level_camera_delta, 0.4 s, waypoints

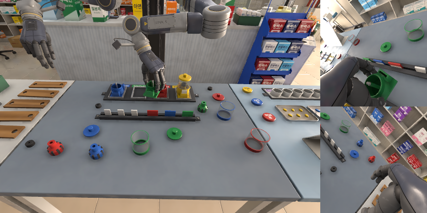R -425 243 567, 0 100 0, 33 0 -95, 67, tips 15 6 125, 24 88 125, 6 88 125, -10 40 66, -21 39 60. L -27 338 543, 0 100 -1, -74 1 68, 51, tips 15 -14 124, 24 -80 126, 6 -80 126, -10 -43 56, -22 -42 51. Base. Camera 445, 1 64 77, 100 -2 0

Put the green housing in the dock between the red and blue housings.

R500499500500500500501t500500500i500500500m500500500r500500500l501500499 L438525571501471500485t502478496i499512499m500512498r500500500l500500500 B500500500
